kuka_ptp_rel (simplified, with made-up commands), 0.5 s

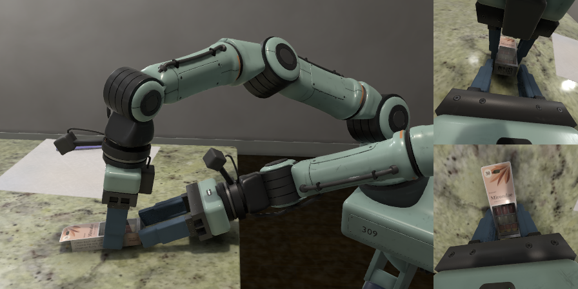R joints 14 45 24 43 -44 78 -138, 541 -333 20, 14 -12 -98, -65 -76 0, 42. L joints -21 63 32 81 23 -33 113, 501 -299 23, 73 -62 -29, -65 -76 0, 48. Torso joints 283. Camera 907 182 429, -70 -60 -39, -65 76 2

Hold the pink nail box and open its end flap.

R: GRIP(37.4)
L: PTP_REL {A1 0.06, A2 -0.03, A3 -0.01, A4 -0.07, A5 -0.02, A6 0.16, A7 0.00}
L: GRIP(44.0)
